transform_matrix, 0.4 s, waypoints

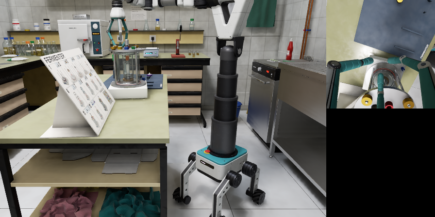R 490 -417 1078, 1 0 -100, -63 78 0, 38, tips 0 -26 199, 22 12 199, -22 13 199. Base. Camera 1223 870 1157, -61 -74 -30, -77 64 0
matrix: -0.776 -0.631 0.005 0.490 -0.631 0.776 0.004 -0.417 -0.007 0.000 -1.000 1.078; gripper: 0.038; thumb: 0.000 -0.026 0.199; index: 0.022 0.012 0.199; middle: -0.022 0.013 0.199
base: 0.000 0.000 0.000

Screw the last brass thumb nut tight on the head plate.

matrix: -0.092 -0.996 0.003 0.426 -0.996 0.092 0.006 -0.488 -0.007 -0.002 -1.000 1.012; gripper: 0.037; thumb: 0.000 -0.025 0.199
